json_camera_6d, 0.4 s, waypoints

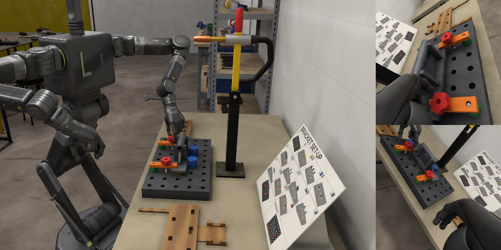R -330 101 1048, 0 92 39, 93 -14 34, 42, tips 15 18 124, 24 75 125, 6 75 125, -10 40 66, -22 39 59. L -73 50 1458, 0 92 39, -41 -36 84, 40, tips 15 -11 124, 13 -88 125, 6 -44 74, -10 -40 66, -21 -39 60. Base. Camera 670, 0 -92 -39
{"right": {"position": [-0.330, 0.101, 1.048], "rotation": [-0.363, -0.363, 0.858, 0.932, -0.138, 0.336], "gripper": 0.042, "thumb": [0.015, 0.018, 0.124], "index": [0.024, 0.075, 0.125], "middle": [0.006, 0.075, 0.125], "ring": [-0.010, 0.040, 0.066], "little": [-0.022, 0.039, 0.059]}, "left": {"position": [-0.073, 0.050, 1.458], "rotation": [-0.910, 0.160, -0.382, -0.414, -0.361, 0.836], "gripper": 0.040, "thumb": [0.015, -0.011, 0.124], "index": [0.013, -0.088, 0.125], "middle": [0.006, -0.044, 0.074], "ring": [-0.010, -0.040, 0.066], "little": [-0.021, -0.039, 0.060]}, "base": [0.000, 0.000, 0.000]}

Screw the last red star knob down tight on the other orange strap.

{"right": {"position": [-0.331, 0.101, 1.048], "rotation": [-0.364, -0.362, 0.858, 0.932, -0.139, 0.336], "gripper": 0.042, "thumb": [0.015, 0.018, 0.124], "index": [0.024, 0.075, 0.125], "middle": [0.006, 0.075, 0.125], "ring": [-0.010, 0.040, 0.066], "little": [-0.021, 0.039, 0.059]}, "left": {"position": [-0.100, 0.048, 1.464], "rotation": [-0.912, 0.160, -0.379, -0.411, -0.360, 0.838], "gripper": 0.038, "thumb": [0.015, -0.011, 0.124], "index": [0.015, -0.083, 0.125], "middle": [0.006, -0.044, 0.074], "ring": [-0.010, -0.040, 0.066], "little": [-0.021, -0.039, 0.060]}, "base": [0.000, 0.000, 0.000]}
